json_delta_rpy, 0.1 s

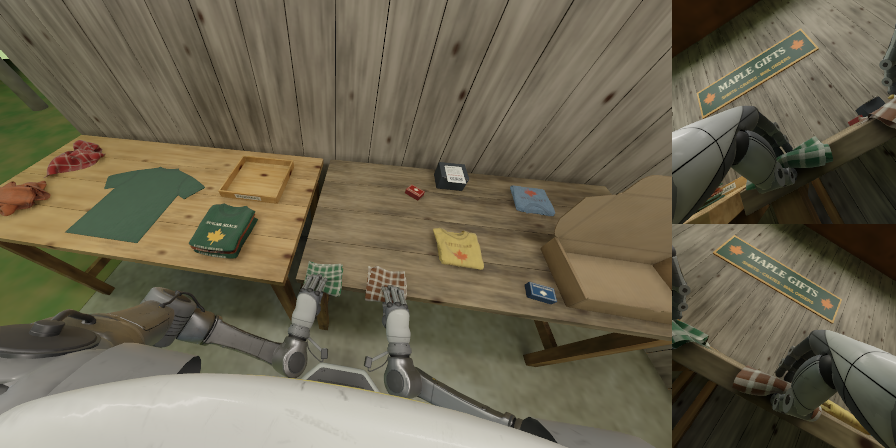R 422 -109 10, 86 14 -50, 50 0 87, 24, tips 15 29 134, 25 69 136, 7 69 135, -11 70 132. L 424 104 10, 85 -14 -50, -51 0 -86, 22, tips 15 -31 134, 25 -69 136, 7 -70 135, -11 -70 132. Base. Head 9 52. Camera 127 11 732, 61 9 -78, 15 -99 0

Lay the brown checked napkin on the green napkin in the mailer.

{"right": {"position": {"x": -0.6, "y": 0.0, "z": 0.2}, "grip": 0.18, "index": {"index_x": 0.0, "index_y": -2.2, "index_z": 0.0}, "middle": {"middle_x": 0.0, "middle_y": -2.2, "middle_z": 0.0}, "ring": {"ring_x": 0.0, "ring_y": -2.2, "ring_z": 0.0}}, "left": {"position": {"x": -0.6, "y": 0.7, "z": 0.5}, "grip": 0.15, "thumb": {"thumb_x": -0.7, "thumb_y": -0.6, "thumb_z": -1.0}, "index": {"index_x": 0.0, "index_y": 2.2, "index_z": -1.0}, "middle": {"middle_x": 0.0, "middle_y": -1.0, "middle_z": -1.0}, "ring": {"ring_x": 0.0, "ring_y": 2.0, "ring_z": 0.0}}}
